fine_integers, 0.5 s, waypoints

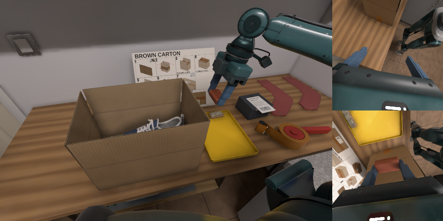R 406 -335 256, 4 22 -97, -98 20 0, 59. L 400 393 315, 1 -58 -82, -100 0 -1, 110. Base. Head -23 42. Camera 106 -33 545, 68 -29 -67, -39 -92 0
40623,-33490,25600,-18759,22881,2132,5895,39957,39290,31496,18699,-18745,6070,10955,0,0,0,-4016,7327

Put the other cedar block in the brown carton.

43793,-20347,29730,-18863,22803,2144,4896,39994,39298,31538,18696,-18741,6085,10955,12,-4,-1,-4006,7327
